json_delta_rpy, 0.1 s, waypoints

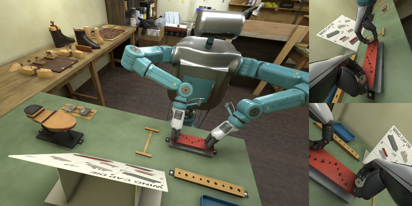R 508 -81 915, 0 0 -100, 100 -9 0, 28, tips 16 25 124, 24 68 125, 7 68 125. L 509 98 915, 0 1 -100, -70 71 0, 27, tips 15 -26 124, 24 -68 125, 6 -68 125. Base. Camera 939 -107 1478, -73 -15 -66, -25 97 6

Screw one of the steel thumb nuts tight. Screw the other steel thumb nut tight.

{"right": {"position": {"x": 0.4, "y": -0.4, "z": 0.2}, "rotation": {"roll": 0.0, "pitch": 0.0, "yaw": 20.5}, "grip": 0.30, "thumb": {"thumb_x": -0.6, "thumb_y": -0.9, "thumb_z": 0.0}, "index": {"index_x": 0.0, "index_y": -0.4, "index_z": 0.0}, "middle": {"middle_x": -0.1, "middle_y": -0.2, "middle_z": -0.1}}, "left": {"rotation": {"roll": 0.0, "pitch": 0.0, "yaw": 20.5}, "grip": 0.29, "thumb": {"thumb_x": 0.3, "thumb_y": 1.3, "thumb_z": 0.9}, "index": {"index_x": -0.2, "index_y": 0.4, "index_z": 0.0}, "middle": {"middle_x": 0.0, "middle_y": -0.2, "middle_z": 0.1}}, "base": {"forward": -0.1, "left": -0.1, "turn_left": 0.0}}
